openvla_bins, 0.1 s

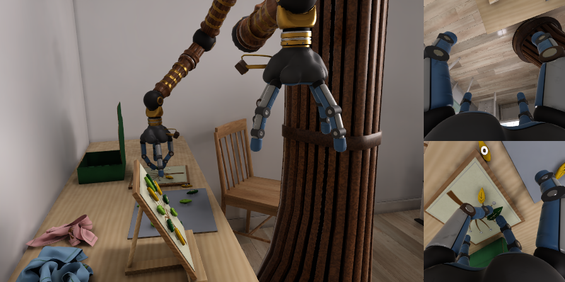R -232 105 1563, 4 97 23, -97 9 -22, 16, tips 0 -18 179, 115 0 177, 0 18 179, -116 0 177. L 174 -14 766, 3 97 23, -60 -16 78, 195, tips 0 110 179, 110 0 179, 0 -110 179, -110 0 179. Base. Camera 545, -3 -97 -23

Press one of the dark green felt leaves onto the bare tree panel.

128 131 128 128 128 128 2 128 128 128 128 128 128 128 128 128 128 128 128 128 128 128 128 128 128 255 128 128 128 128 128 128 128 128 128 128 128 128 128 128 128
